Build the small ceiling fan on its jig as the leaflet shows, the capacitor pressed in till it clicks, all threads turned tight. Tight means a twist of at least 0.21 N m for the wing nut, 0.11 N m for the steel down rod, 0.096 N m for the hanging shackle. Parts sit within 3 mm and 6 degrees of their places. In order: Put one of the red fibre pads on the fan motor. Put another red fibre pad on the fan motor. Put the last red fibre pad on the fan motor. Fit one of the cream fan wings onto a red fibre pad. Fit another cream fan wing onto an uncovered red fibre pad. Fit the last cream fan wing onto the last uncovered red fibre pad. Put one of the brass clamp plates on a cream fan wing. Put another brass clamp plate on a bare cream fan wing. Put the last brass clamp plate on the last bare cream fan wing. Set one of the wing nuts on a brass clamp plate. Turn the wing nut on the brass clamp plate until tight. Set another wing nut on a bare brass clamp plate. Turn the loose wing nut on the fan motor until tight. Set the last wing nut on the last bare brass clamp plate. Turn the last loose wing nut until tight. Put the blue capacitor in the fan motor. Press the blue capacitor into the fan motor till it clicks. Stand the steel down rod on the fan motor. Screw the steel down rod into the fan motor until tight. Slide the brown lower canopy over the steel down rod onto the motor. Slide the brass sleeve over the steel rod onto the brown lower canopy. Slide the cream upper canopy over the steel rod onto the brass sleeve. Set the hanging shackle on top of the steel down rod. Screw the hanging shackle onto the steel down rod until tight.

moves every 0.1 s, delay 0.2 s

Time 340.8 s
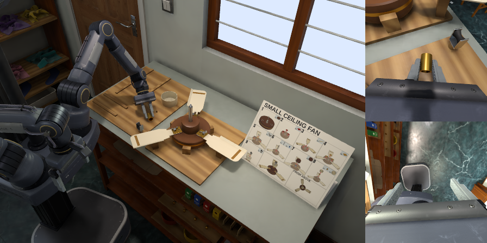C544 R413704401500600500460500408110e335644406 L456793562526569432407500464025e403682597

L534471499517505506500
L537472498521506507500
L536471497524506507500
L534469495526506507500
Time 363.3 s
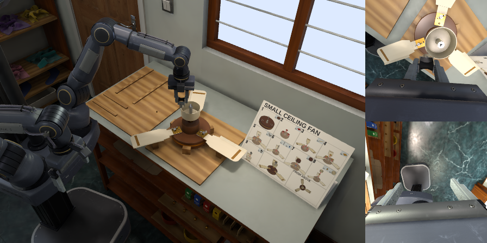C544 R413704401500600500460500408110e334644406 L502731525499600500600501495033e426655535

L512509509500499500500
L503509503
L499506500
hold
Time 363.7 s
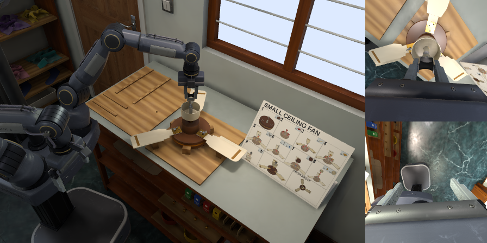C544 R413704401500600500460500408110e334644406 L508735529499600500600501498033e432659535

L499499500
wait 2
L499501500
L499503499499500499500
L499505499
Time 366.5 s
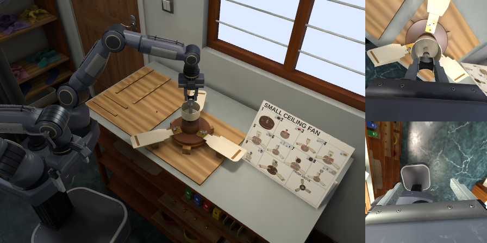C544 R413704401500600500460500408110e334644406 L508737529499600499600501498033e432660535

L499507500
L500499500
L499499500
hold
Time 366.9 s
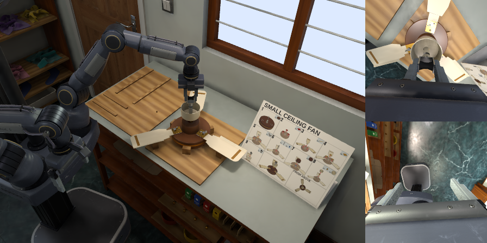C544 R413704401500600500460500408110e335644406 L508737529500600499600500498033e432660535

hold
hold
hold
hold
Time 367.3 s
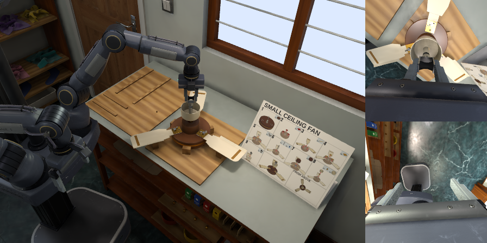C544 R413704401500600500460500408110e334644406 L508737529499600499600501498033e432660535

L499496501
L499493501
L499493501
L499496500
hold
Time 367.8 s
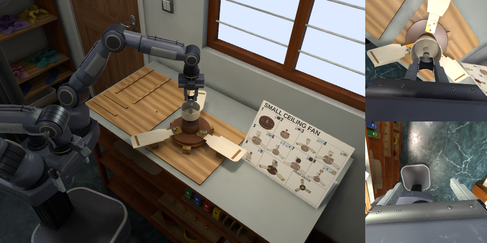C544 R413704401500600500460500408110e334644406 L508735529499600499600501498033e432660535

hold
hold
L499501500
L499503499500500499500
L499504499
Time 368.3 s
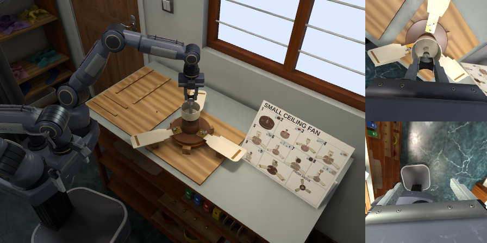C544 R413704401500600500460500408110e334644406 L508735529499600499600501498033e432660535

L498504500
L498505501
L499506501
L499508500
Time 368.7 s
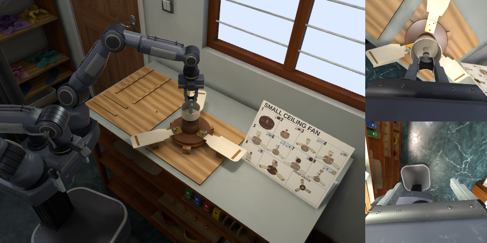C544 R413704401500600500460500408110e334644406 L508737529500600499600499498033e432659535

L499499500500500500500
hold
hold
hold
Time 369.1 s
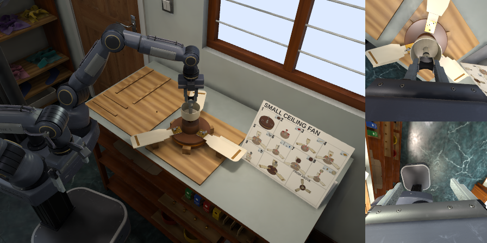C544 R413704401500600500460500408110e335644406 L508737529500600499600500498033e432660535

hold
hold
L498498502500500501500
L498497502500500502500
hold
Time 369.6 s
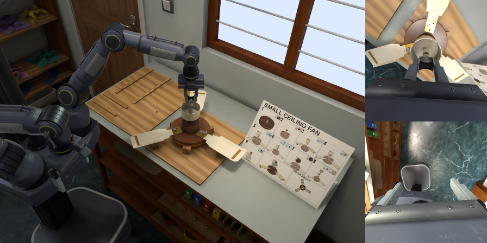C544 R413704401500600500460500408110e334644406 L508737529500600499600500498033e432659535

hold
hold
hold
L499500500500500499500
L499502500
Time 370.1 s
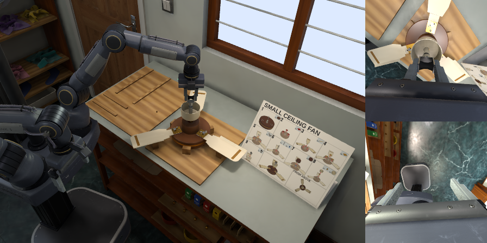C544 R413704401500600500460500408110e334644406 L508737529499600499600501498033e432660535

L499504500
L499505501
L498505501
L498504500
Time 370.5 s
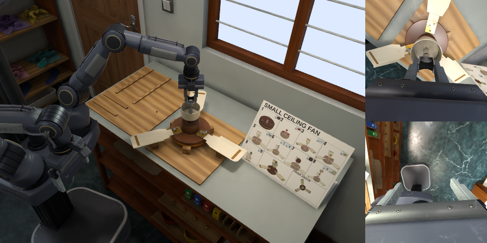C544 R413704401500600500460500408110e334644406 L508738529499600499600501498033e432660535

hold
hold
L499501500500524500500
L499501500500548500500
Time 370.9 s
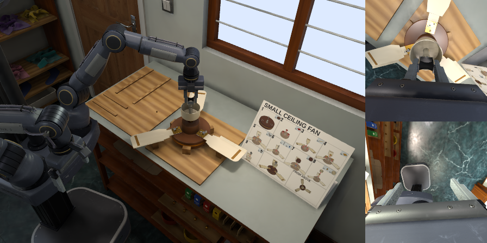C544 R413704401500600500460500408110e334644406 L508739529500600499600500498033e432660535

L499501500500559500500
L499501500500562499500
L499501500499562499500
L499501500499561500500
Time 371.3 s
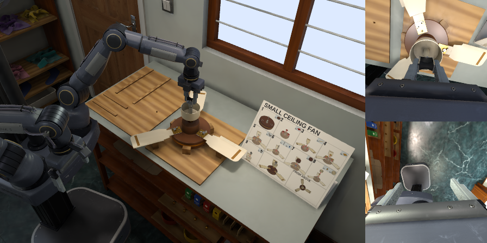C544 R413704401500600500460500408110e335644406 L508739529500600499562500422033e433661538

L499501500499560500500
L499501500499561499500
L499501500499562499500
L499501500499562500500
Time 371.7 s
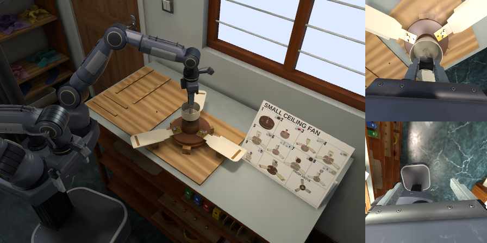C544 R413704401500600500460500408110e335644406 L508739529500600500492500400033e433662543

L499501500499561500500
L499501500499561500500
L499501499499560500500
L499501499499558500514
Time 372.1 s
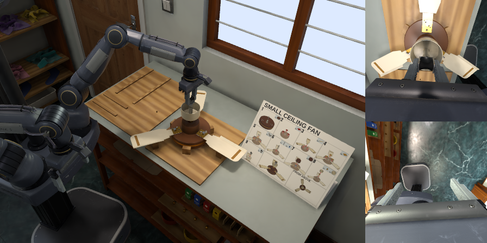C544 R413704401500600500460500408110e335644406 L508739530500600500412500452033e433663546

L499501500499537500500
L498501500499518500500
hold
L499501499499501501500
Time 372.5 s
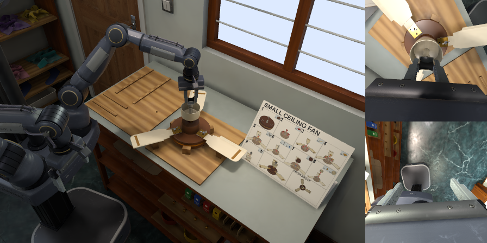C544 R413704401500600500460500408110e335644406 L508739530500600500400500495033e433664549

hold
hold
hold
hold
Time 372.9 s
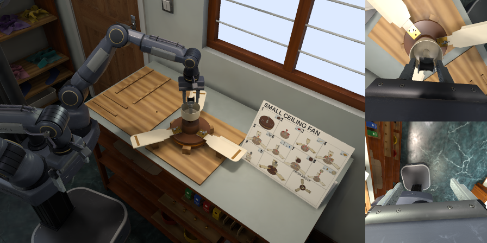C544 R413704401500600500460500408110e335644406 L508740529499600499400499496047e434665549

L498499500500475500500
L499499500500450500500
L499499500500440500500e499497494
L499499500501439500500
L498499501501437500500
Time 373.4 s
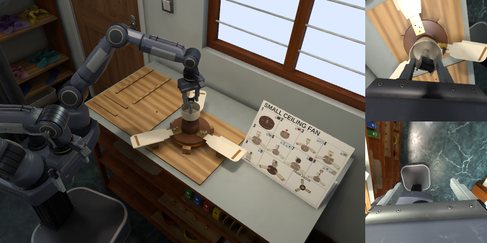C544 R413704401500600500460500408110e334644406 L508740529500600499418499443047e433663547

L499499500500438500500
L499499500500437500500
L499499500500438501500
L499499500500438501500
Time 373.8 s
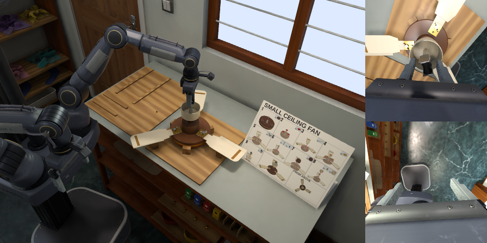C544 R413704401500600500460500408110e334644406 L508740529500600499494499400047e433662543

L499499500500439500500
L498499500501438500500
L498499500501438500500
L499499500500439500500
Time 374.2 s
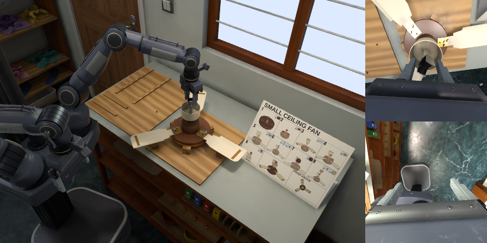C544 R413704401500600500460500408110e334644406 L508740529500600499575500433047e433661538

L499499500500441500460
L499499500500462500460
L499499500500486500460
hold
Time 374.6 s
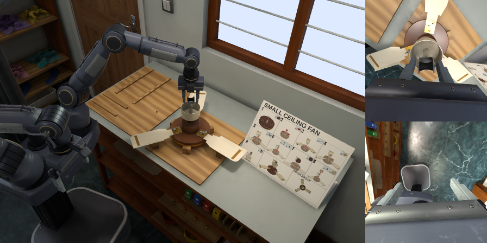C544 R413704401500600500460500408110e334644406 L508740529500600499600500504047e432660534

L499500501500500500460
hold
L499500500500505500500
L499500500500525500500
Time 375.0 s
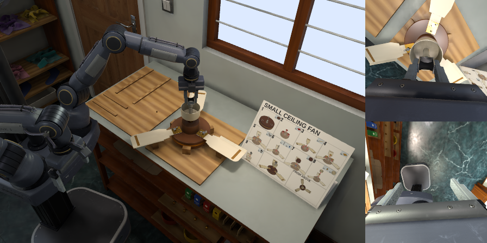C544 R413704401500600500460500408110e334644406 L508740529500600499600500505034e432660534

L499500500500547500500
L499500500500560499500
L499500500499561499500
L499500500499563499500e501504515
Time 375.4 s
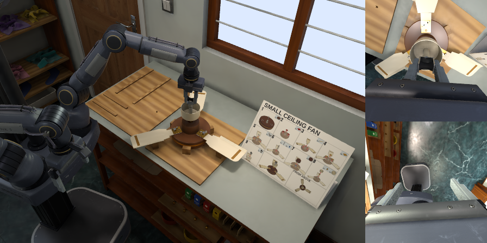C544 R413704401500600500460500408110e335644406 L508740529500600500581500441033e433660536

L499500500499562499500
L499500500499562500500
L499500500499562500500
L499500500499562500500
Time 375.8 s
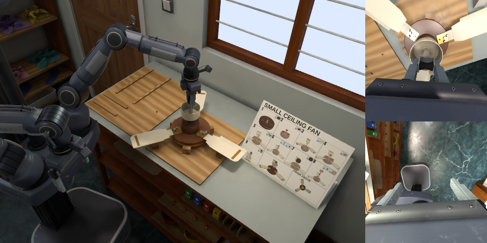C544 R413704401500600500460500408110e335644406 L508740529499600500516500401033e433662542

L499499500499562500500
L499499499499563500500
L499499499498562500500
L499499499498561500500
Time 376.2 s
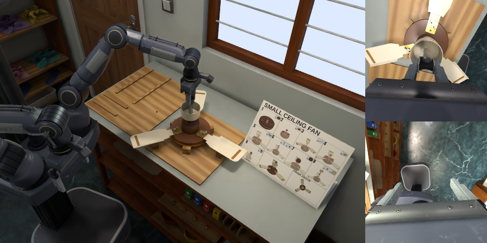C544 R413704401500600500460500408110e335644406 L508740530500600500425500434033e433663545

L499499499499558500514
L499499499499539500500
L498499500499516500500
hold
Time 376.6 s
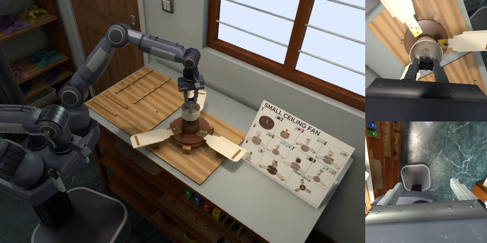C544 R413704401500600500460500408110e335644406 L508740530500600500400500492033e434664549

hold
L499499500
hold
hold
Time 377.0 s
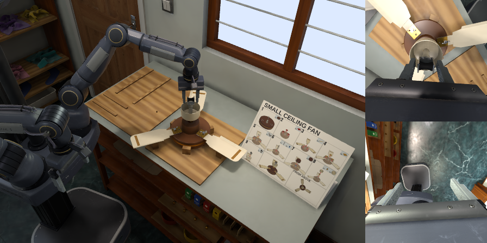C544 R413704401500600500460500408110e335644406 L508740529500600499400500496047e433664549

hold
L499499500500475500500
L499499500500450501500
L499499499500439500500
L498499500500438500500
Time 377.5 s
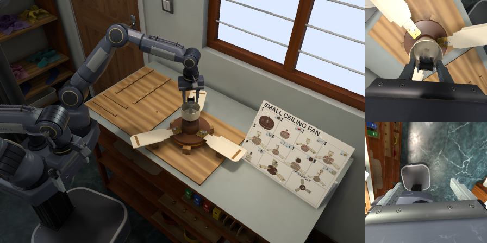C544 R413704401500600500460500408110e334644406 L508740529500600499407499463047e433664547

L498499500500438500500
L499499500500438501500e501498493
L499500500500439501500
L499500501500437500500
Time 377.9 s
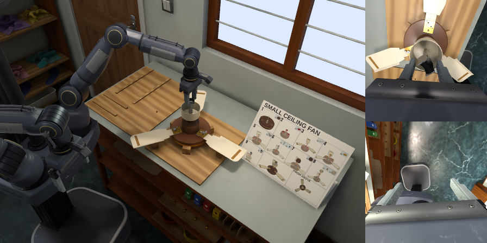C544 R413704401500600500460500408110e334644406 L508740529500600499471499404047e433662544

L499499500501438500500
L499498500501438501500
L499499500500439501500
L499499500500438500500
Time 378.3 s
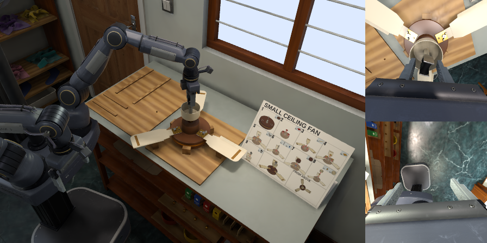C544 R413704401500600500460500408110e334644406 L508740529499600499557500418047e433661539

L498499500500438500500
L498499500500443500460
L499499500500464500460
L499500500501485500460
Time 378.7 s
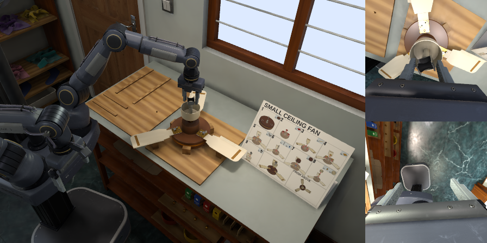C544 R413704401500600500460500408110e334644406 L508740529499600499598500482047e432660535

hold
L499499500500500500462
hold
L499499500500505500500
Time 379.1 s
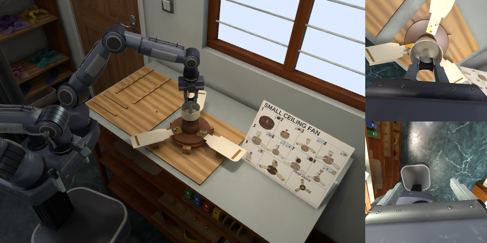C544 R413704401500600500460500408110e334644406 L508740529500600499600500505034e433660534

L499499500500525500500
L499499500499547500500
L499499500499559499500
L498499500499563499500
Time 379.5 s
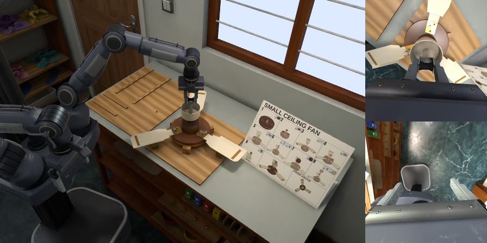C544 R413704401500600500460500408110e334644406 L508740529499600499598501482033e433660536

L499499500499563500500
L499499500499562500500
L499499500499561499500
L499499500499561500500
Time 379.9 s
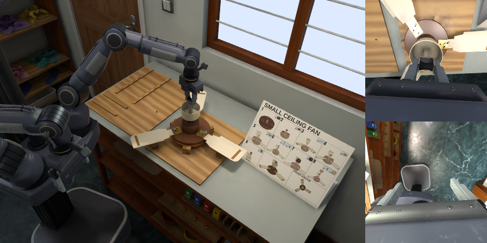C544 R413704401500600500460500408110e334644406 L508740529499600500547500412033e433661540

L499499500499562500500e502506514
L498499500499563500500
L498499500499563500500
L499499500499561500500
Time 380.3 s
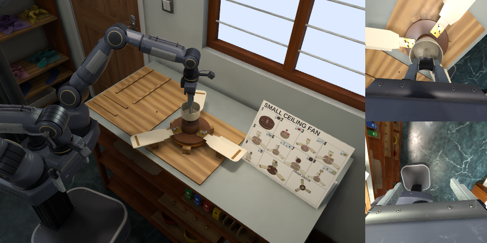C544 R413704401500600500460500408110e334644406 L508740529500600500461500408033e433663545

L499499500499561500500
L498499500499559500514
L498499500499538501500
L499499500499517501500
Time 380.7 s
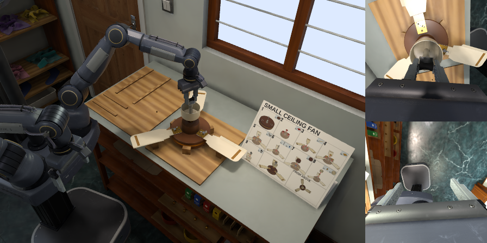C544 R413704401500600500460500408110e334644406 L508740529500600500404500471033e433664549

L499499499
hold
hold
hold
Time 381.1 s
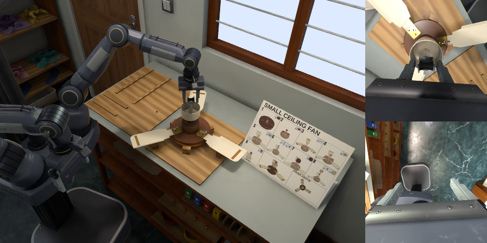C544 R413704401500600500460500408110e334644406 L508740529499600499400499496047e434665549

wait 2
L499499500500475500500
L499499500500450500500
L499498500500438500500
L498499500501439500500
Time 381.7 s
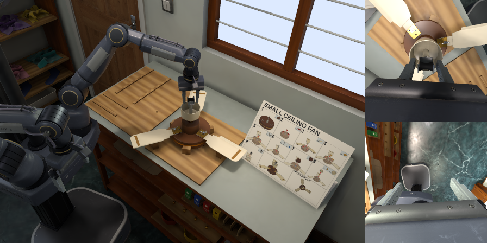C544 R413704401500600500460500408110e334644406 L508740529499600499404499473047e434664548

L498499500501438500500
L499499500500438500500
L499499500500438500500
L499499500500437501500
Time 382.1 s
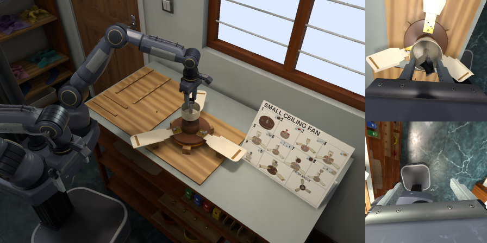C544 R413704401500600500460500408110e334644406 L508740529500600499460499408047e433662544

L499499500500438501500
L499499500500437500500
L499499500500438500500e500498492
L498499500500437500500
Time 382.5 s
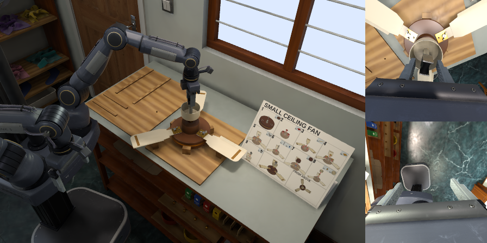C544 R413704401500600500460500408110e334644406 L508740529499600499547500412047e433661539

L499499500501438500500
L499499500501442500460
L499499500500462500460
L498500501500484500460
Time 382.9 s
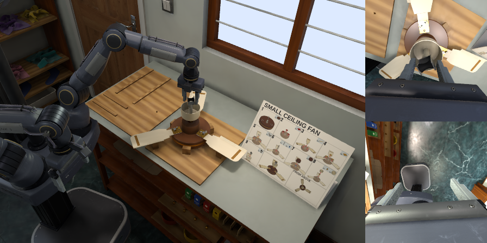C544 R413704401500600500460500408110e334644406 L508740529500600499600500491047e432660535

L499500500500498500461
hold
hold
L498500500500504500500
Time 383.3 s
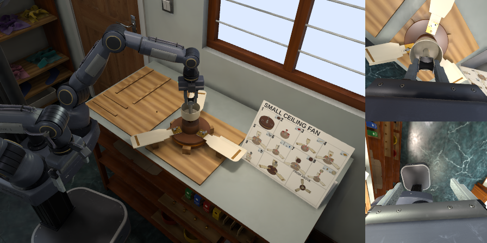C544 R413704401500600500460500408110e334644406 L508740529500600499600500504034e432660534

L498500500500525500500
L499500500500547500500
L499500500500559500500
L499500500499562500500
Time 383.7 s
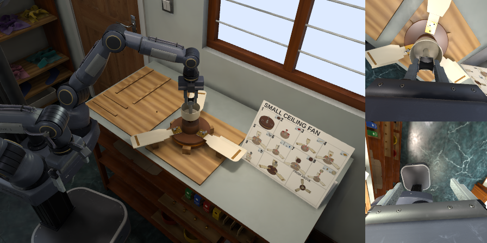C544 R413704401500600500460500408110e335644406 L508740529500600499596500471034e432660536

L499500500499563500500
L499499500499562500500
L499499500499562499500
L499499500499563499500
